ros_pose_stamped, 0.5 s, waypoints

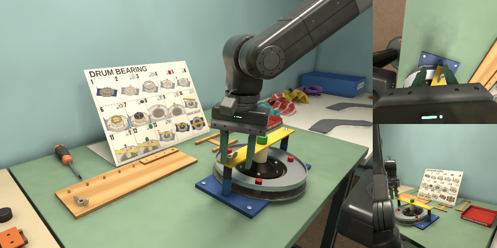R 351 307 971, 0 0 -100, 93 37 0, 43. Base. Camera 76 754 1239, 65 -68 -34, -72 -70 2
pose: {position: {x: 0.3514, y: 0.3072, z: 0.9708}, orientation: {x: -0.560, y: -0.829, z: 0.002, w: 0.000}}
gripper: {position: 0.0432}
base: {forward: 0.0000, left: 0.0000, turn_left: 0.000}

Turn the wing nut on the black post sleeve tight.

pose: {position: {x: 0.3697, y: 0.2713, z: 0.9705}, orientation: {x: -0.559, y: -0.829, z: 0.001, w: 0.001}}
gripper: {position: 0.0435}
base: {forward: 0.0001, left: 0.0001, turn_left: 0.000}
